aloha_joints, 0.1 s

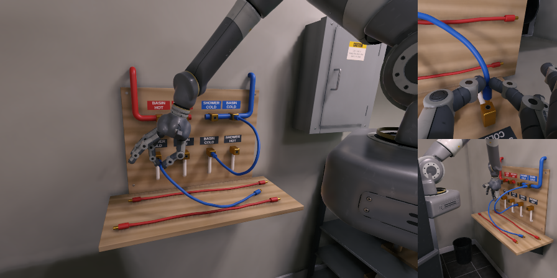R joints 28 45 32 105 -29 24 -48, 674 39 175, 28 22 -94, 52 78 34, 4, tips 0 -15 176, 30 94 177, 0 12 177, -30 94 177. Torso joints 858. Camera 111 442 435, 63 -73 -25, -75 -66 3
[0.482, 0.790, 0.564, 1.831, -0.500, 0.417, -0.831, 0.02, 0.000, -0.015, 0.176, 0.030, 0.094, 0.177, 0.000, 0.012, 0.177, -0.030, 0.094, 0.177, 0.858]

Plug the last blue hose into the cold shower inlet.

[0.480, 0.791, 0.559, 1.825, -0.499, 0.409, -0.823, 0.00, 0.000, 0.000, 0.170, 0.030, 0.094, 0.177, 0.000, -0.009, 0.168, -0.030, 0.093, 0.177, 0.858]
